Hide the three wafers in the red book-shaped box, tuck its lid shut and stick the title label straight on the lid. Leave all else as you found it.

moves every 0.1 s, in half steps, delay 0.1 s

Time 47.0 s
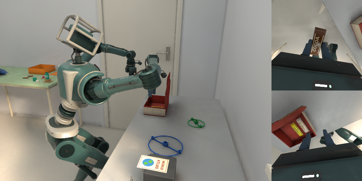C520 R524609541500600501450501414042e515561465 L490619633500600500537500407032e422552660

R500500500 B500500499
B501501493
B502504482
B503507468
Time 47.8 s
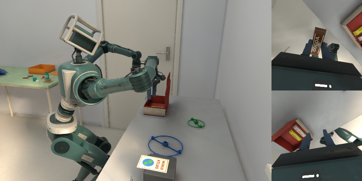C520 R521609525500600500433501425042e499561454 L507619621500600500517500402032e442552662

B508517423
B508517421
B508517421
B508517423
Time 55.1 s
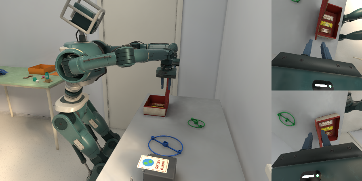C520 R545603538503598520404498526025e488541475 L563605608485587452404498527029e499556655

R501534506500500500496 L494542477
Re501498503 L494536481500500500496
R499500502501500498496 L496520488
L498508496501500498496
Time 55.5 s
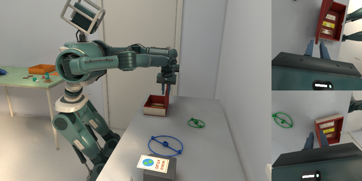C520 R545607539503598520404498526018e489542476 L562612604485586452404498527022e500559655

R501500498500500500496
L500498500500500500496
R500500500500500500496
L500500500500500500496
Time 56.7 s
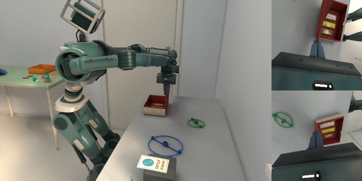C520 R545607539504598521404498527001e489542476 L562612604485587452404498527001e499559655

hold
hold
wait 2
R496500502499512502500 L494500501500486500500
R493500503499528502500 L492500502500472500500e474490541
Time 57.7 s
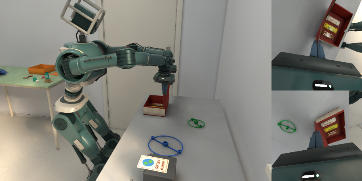C520 R543607540510598518418498558001e487538475 L558612604503587451400498491001e490557669

R484500516498574499500e498460520 L476502493499426497500
R483500517498574496500 L474502492498424496500
R483502517498570492500 L472504491496428492500
R483504517498568489500 L471506490495430489500
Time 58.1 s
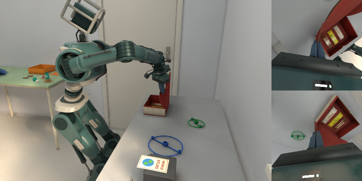C520 R539607544520598509457501590001e487530480 L553612602530586459418501442001e482554677

R483506517500568483500e500482524 L471510490490434486500e483524515
R479508520501568477500e496462551 L471514490488434479500e486552510
R474512521503562468500 L470518494482436473500e485564507
R469518520501554460500 L471524497479444466500e488562504
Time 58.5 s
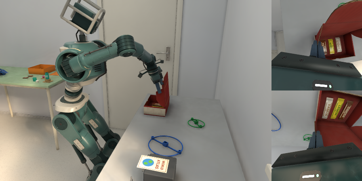C520 R535609549539592494508503600001e487522491 L545615599560575474458503409001e478562679

R466524518500544454500 L473528501477454460500
R465530512498532450500 L475532505477466455500
R464534509495520448500e516532572 L476536510479478454500
R468538505492510448500e527568555 L479538512484488453506
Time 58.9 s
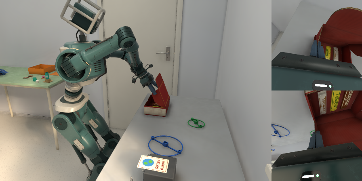C520 R528614552565574482530497595001e488522508 L539620598585549480479496402001e474575679

R472536502490502454500e528582548 L485538514490496454500
R478532500484494463500e520574541 L491534516497502462500
R482526498482490473500e514560529 L495528518503506468500
R489518495484490484500e508542517 L500520514508508478500
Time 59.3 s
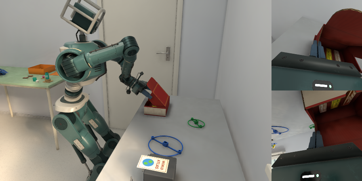C520 R523620553582553479527497596001e492536516 L535626599594524476476497403002e469583680

R493510495488492492513e504528508 L504512512508504488500
L505508511505500496500
L506504509
R499502497
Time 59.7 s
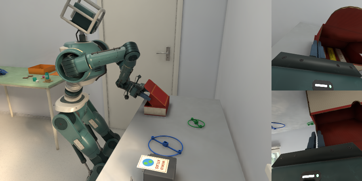C520 R522622553586547480522502598014e492539517 L535628600594518472471502404001e468583680

R488496499497498501500e502504494
R465482505494494505500e505502479
R452472489490482515500e501478457
R452472450483468525500e491438426 L504502505501496498506
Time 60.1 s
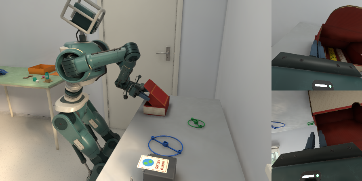C520 R518620553585549482518505598015e493538513 L535628600594518471470502404003e468583680

R466466423473456535528e472400393
R485450424462446544500e444372377
R499506509503506495500e505514518 L500500500500500500506
L503504507502498501506
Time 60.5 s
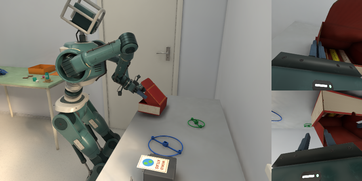C520 R516611545577564499485520597048e489526500 L532626594592516464464498407006e468583680

L504508505502498501506
R502492494500502500496
hold
R501500503499500502496
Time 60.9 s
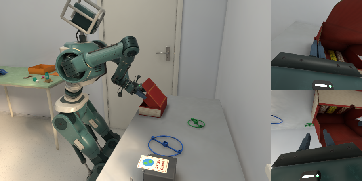C520 R514616549582557493501511599040e491531505 L532627595593517466466499406002e468584680

R501500503
R502500501500500500496
hold
R500500500500500500496
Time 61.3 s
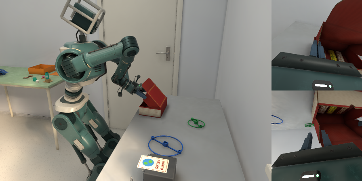C520 R515616549582557493501511599032e491531505 L532627595593517466466499406002e468584680

hold
R500500500500498500496
hold
R500500500500500500496
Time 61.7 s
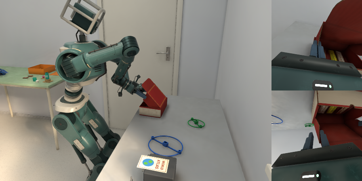C520 R515616549582557493500511599024e491531505 L532627595593517466466499406002e468584680

R494494501500500500520
R484482506
R475480495499498502500
R468490468495494504500
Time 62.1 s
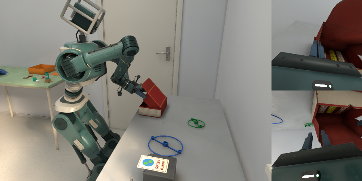C520 R512614549582557494499512599043e491529505 L532627595593517466466499406002e468584680

R469494450490488510500
R473488447488480518500e474448439
R486470461481472528500e451418427 L502502501
R500448478472460537500e422392422 L501506503502502501500
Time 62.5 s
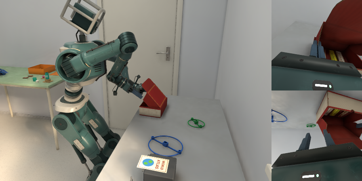C520 R507612540577564498487518598044e485519493 L532627595593517466466499406002e468584680

R512438496469454542500e409390442 L499510504
R518442510471456538500e415404483 L498512506504500501500
R520452521474458538500 L500514507
R527466543475458536500e483478515 L500514507503500502500
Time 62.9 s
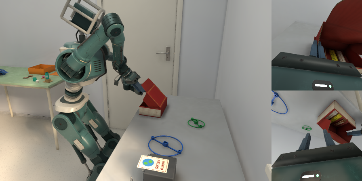C520 R509600539557582502453530583044e469499487 L532628596592516465465501406002e468584680

R535478565477454537500e535532505 L500514507505500503500
R540496579477454537500e568566520
R544506588478454536500
R539514592479454534500
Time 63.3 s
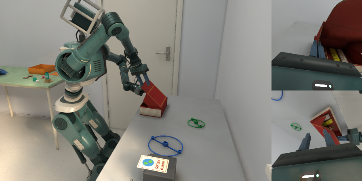C520 R518596556530595500420525555044e479509492 L532629597592517465464503407002e468584680

R536516593479454534500
R516526572486466524500
R494536544495484511500
R481538521
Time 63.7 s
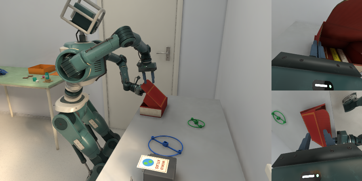C520 R521601570513599495407514533044e487521507 L532629597592517465464503407002e468584680

R483532510
R487530505
R491530503 L500500500
R494532501
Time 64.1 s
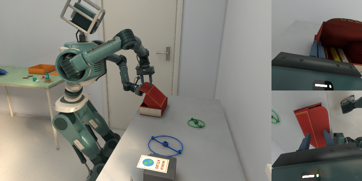C520 R518607572513599495406514533043e488523509 L532630597592517465464503407002e468584680

R499532502498500499500
R503526499495500487500
R507520497490500472500
R511516495489500470500e490486529
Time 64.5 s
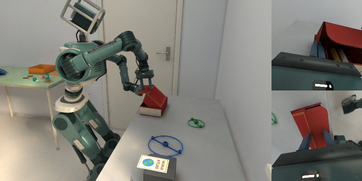C520 R518613572522597492408524532044e487523513 L532630597592517465464503407002e468584680

R513516495493500478500e499504516
R513514495496500488500e503508507
Re502504504
hold
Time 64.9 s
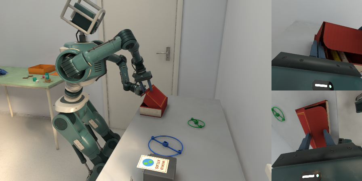C520 R520615572532594489411534531044e487523515 L532630597592518465464503407002e468584680

hold
R498492506502500508500
R492484512505500518500
R492480512509500526500
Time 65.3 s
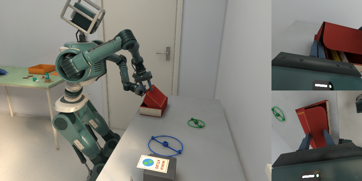C520 R519614572528595490410530531044e488524514 L532630597592518466465503406002e468583680

R493482507511500527500 L500500500500500500512
R495490504508500520500
R497496501 L500500500
hold
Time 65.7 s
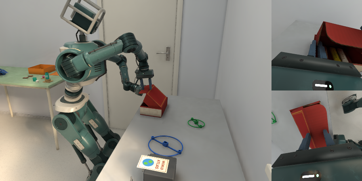C520 R517611574513599495406513532044e490527510 L532630597592518466465503406014e468583680

L496498502
L476492510
L456486521
L450484524
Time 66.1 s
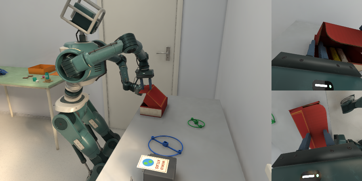C520 R517611574513599495406513532044e490527510 L529629598592518466465503406014e465582682

L461484524
L486486541502502508500
L512484557502504518540
R500502500 L529482554503504527540
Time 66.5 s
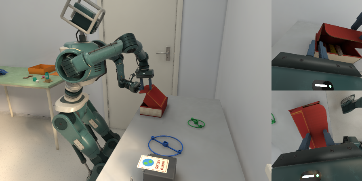C520 R517611574513599495406514532044e490527510 L523625606591522465464502407015e457573689

R498504499 L536486539503506534540
R497504501 L539486532506506538540
R497504501 L539486524504506537532
R499504502 L533490508503506534500
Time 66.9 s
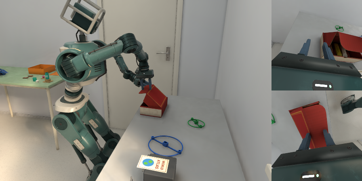C520 R517612574513599495406514532044e490527510 L531622614582544463461496408051e452563692

L532492495502504533500
R500504500 L530494489503504534500
L530494489503506534500e543488486
R500504500 L528496488503506534500
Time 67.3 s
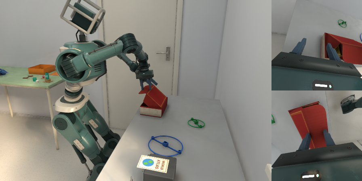C520 R517612574513599495406514532044e490528510 L538620613568562461460488409070e458561690

R499502502 L530496484503506538500
R499504502 L535498478504508547500
R497504501 L536496472506508551500
R497504501 L538496463504510554500e592506440
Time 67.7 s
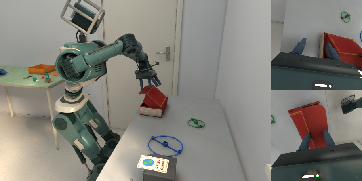C520 R517613574513599495406514532044e490528510 L545620610546580461460479411070e472558684

L539508437503510553500
R500502500 L537526407504508551500
L534534390504506547500
L528540388505506542500
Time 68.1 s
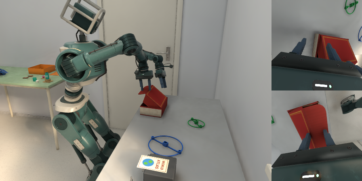C520 R516613574513599495406514532044e490528510 L554623593507592462465467412070e494562663

L519552402505506535500
L509562416503504527500
L500570440
L492572458501500503500e508532457
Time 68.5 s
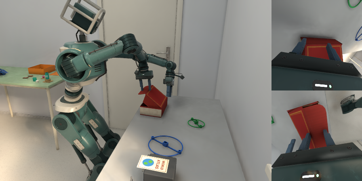C520 R516613574513599495406514532044e490528510 L556633576487593464470462413070e505569639

L481558478e499522487
R500502500499500497500 L475538490e495512507
R500512500496500488500 L482518498
R501524498491500477500
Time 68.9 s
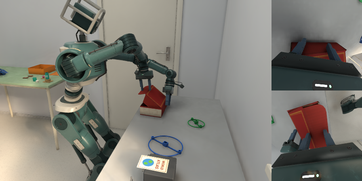C520 R516614574516599494407517532044e490527511 L552644572487593465469463413070e504572638

R505530496487500467500e494498537
R509530497486500461500e499514533 L499500502
R515528496490500472500e508530517
R518528495496500488500e514540497
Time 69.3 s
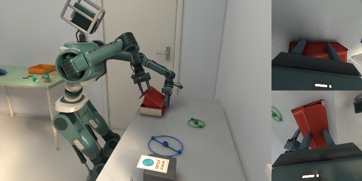C520 R518620573538591487413540530044e489529517 L552644572488593465469463413070e504572639

R522524493501500503500e519546476
R519522494503500509500e515540474
R511520495502500501500e507522493
R501522498495500487500e503518514 L502494501
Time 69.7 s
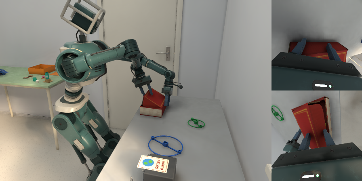C520 R521624572536592488413538530044e492537514 L552644572488593465469463413070e504572639

R496526502491500477500e503526524 L510466510
R496526502492500480506e505536518 L522436525
R491518503504500512500 L528414551
R485510504516500547509 L529416574
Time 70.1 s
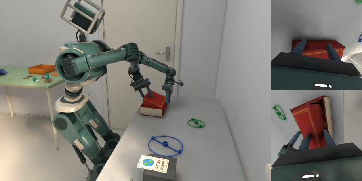C520 R520629573546587484417549528050e493543516 L555635575488593465469463413070e504567642

R488506504522500559500 L532430590
R487510505520500555500 L531450589
R491516503515500542500 L520474560
R493518503511500530500
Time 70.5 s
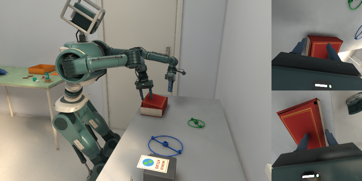C520 R518630574510599496406510532054e495551506 L561622593488593464470462412070e502563649

R497518501506500516500 L502500501
R500514500
R500508500
hold
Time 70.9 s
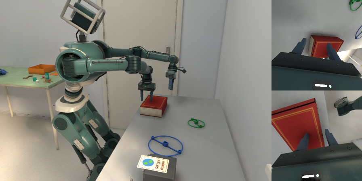C520 R517633574499600500405500532054e495554506 L561622594488593465470462412070e502563648

hold
R501470498
R501440491
R503432456500506500500
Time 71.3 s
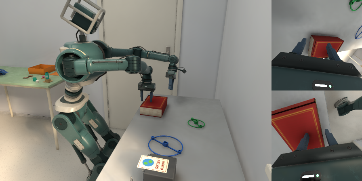C520 R517630573500600500405500532054e495551504 L562622594488593465470462412070e502563648

R504446420500510500500 L499500497501500498496
R507462391500514500500 L495496487515506489500e503478499
R507472381500514500500 L487490474533514477496
R506476375500516500500 L481480458552522463500
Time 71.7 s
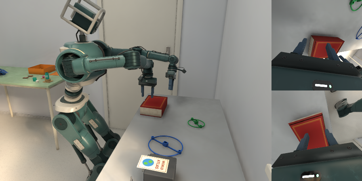C520 R519619553500600500409500540054e492544485 L560621591494597475463475411062e503559648

R507478376499514502500 L476476450562526455496
R509478375499514502500e455482403 L475470444567528449500
R507480376499514502500e449484409 L477468445568528450496
R508478379500516500500e444488415 L478464444570528448500
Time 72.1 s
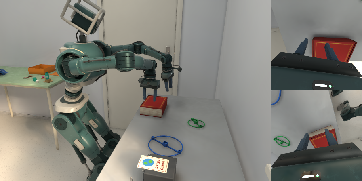C520 R521614527500600500413500550054e483541464 L555615580527594519447531422054e507546635

R508480379500516500500e443494424 L478462441570528448496
R508480389500512500500 L478460441565526452500
R506482402499510502500 L480462445556524458496
R505488433499508502500 L484472460540516470500
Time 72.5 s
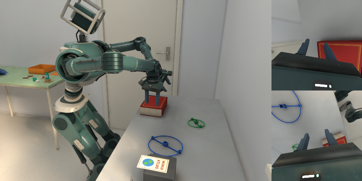C520 R522610506500600500418500557054e471540450 L552608570558567546452574453046e507540609

R503494461500506500500 L490484476528510480496
R501498484 L495492489514504490500
L498498496504502498496
R500500500
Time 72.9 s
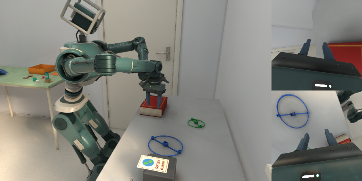C520 R523609498500600501420500560054e468540447 L550604565569550552460587470038e506540602

R500500500 L502502501499500502496
L500500500500500500500
L500500500 B501499495
B501496486
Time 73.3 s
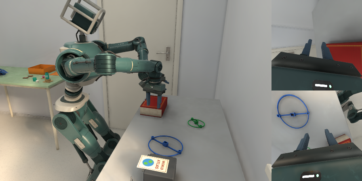C520 R523609498500600500420500560054e468540447 L550604565569550552460587470034e506540601

B502493474
B504490464
B505488454
B505485446
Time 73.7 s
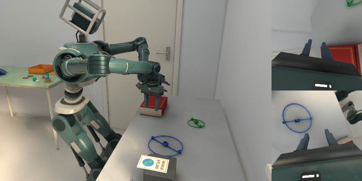C520 R517609483500600500426500568054e458540438 L550604547574550544457587474034e511540588

B505483438
B506481430
B507480424
B507479420
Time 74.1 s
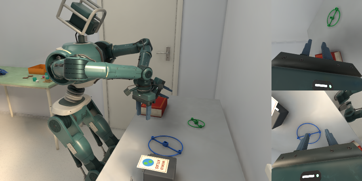C520 R503609460500600500439500579054e434540424 L547604518581550532453587482034e515540561

B507478418
B507477417
B508477416
B507478419
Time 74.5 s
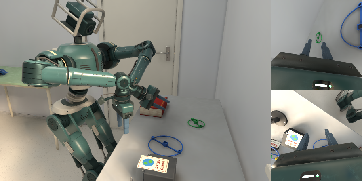C520 R478609432500600500459500591054e401540413 L534604477586550512450587494034e513540526

B507479422
B506480426
B506482431
B506484438
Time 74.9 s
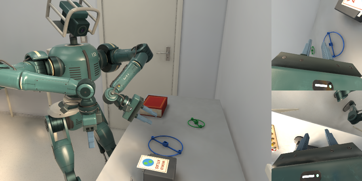C520 R448609412500600500480500598054e371540410 L513604443586550492450587505034e504540497

R502498501499500502500 B505486446
B504488456
B503490465
B503493475
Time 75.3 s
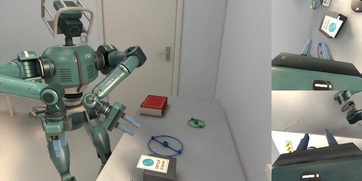C520 R427609402500600500495500600054e352540412 L496604423584550480451587512034e495540479

B502497486
hold
hold
hold
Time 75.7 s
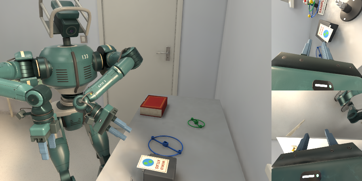C520 R422609400500600500499500600054e349540412 L491604419583550476452587514034e494540476

hold
hold
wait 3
L508528496
L515558493
